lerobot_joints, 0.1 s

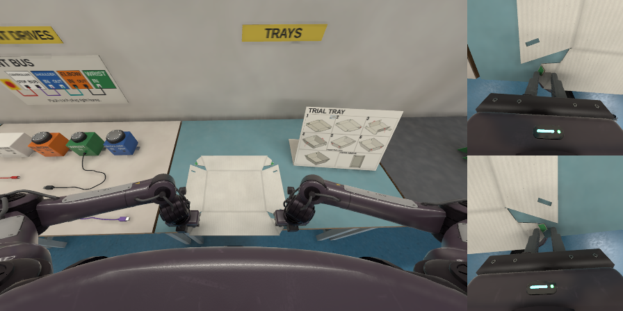R joints 41 58 -82 120 -71 -40 -37, 275 -211 15, 0 -3 -100, 1 -100 3, 23. L joints 44 54 -85 121 -73 -39 -31, 270 181 21, 0 0 -100, 0 -100 0, 24. Torso joints 823. Base. Head 0 54. Camera 124 0 705, 59 0 -81, 0 -100 0
{"right_j1.pos": 40.7, "right_j2.pos": 58.2, "right_j3.pos": -81.9, "right_j4.pos": 119.9, "right_j5.pos": -71.5, "right_j6.pos": -39.5, "right_j7.pos": -36.6, "right_grip.pos": 21, "left_j1.pos": 43.9, "left_j2.pos": 54.3, "left_j3.pos": -85.1, "left_j4.pos": 120.9, "left_j5.pos": -72.7, "left_j6.pos": -39.1, "left_j7.pos": -30.6, "left_grip.pos": 22, "t1.pos": 823.1, "forward.pos": 0.0, "left.pos": 0.0, "turn_left.pos": 0.0, "pan.pos": 0.1, "tilt.pos": 53.9}

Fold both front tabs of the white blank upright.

{"right_j1.pos": 40.2, "right_j2.pos": 57.4, "right_j3.pos": -82.5, "right_j4.pos": 118.5, "right_j5.pos": -70.3, "right_j6.pos": -40.3, "right_j7.pos": -37.4, "right_grip.pos": 22, "left_j1.pos": 43.5, "left_j2.pos": 53.4, "left_j3.pos": -85.4, "left_j4.pos": 120.1, "left_j5.pos": -72.0, "left_j6.pos": -39.5, "left_j7.pos": -30.9, "left_grip.pos": 22, "t1.pos": 822.0, "forward.pos": 0.1, "left.pos": 0.0, "turn_left.pos": 0.0, "pan.pos": 0.3, "tilt.pos": 54.0}
